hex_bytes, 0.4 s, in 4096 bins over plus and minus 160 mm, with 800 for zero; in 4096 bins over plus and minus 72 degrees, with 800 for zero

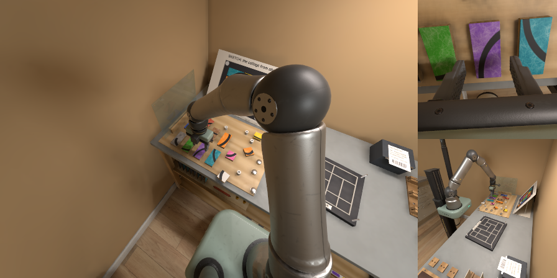R -39 620 394, 0 100 0, 86 0 -51, 56. Base. Camera 690, 0 82 57, 100 0 0

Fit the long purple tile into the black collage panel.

7F47F782C8008008007E0800800800
